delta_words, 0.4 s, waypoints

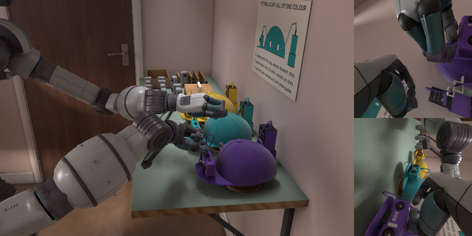R 95 456 852, 85 50 16, -14 -6 99, 5, tips 25 40 133, 26 77 136, 9 55 85. L 165 389 957, 92 37 16, -37 62 70, 0, tips 24 -50 133, 29 -66 135, 8 -55 85. Base. Camera 573, 0 39 92, 100 0 0

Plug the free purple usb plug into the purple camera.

R right 10 up 16 tipaway 9 ccw 9 tipleft 1 close 1t500500500i500500500m500500507 L right 0t500499499i500501500m500500500 B500500500
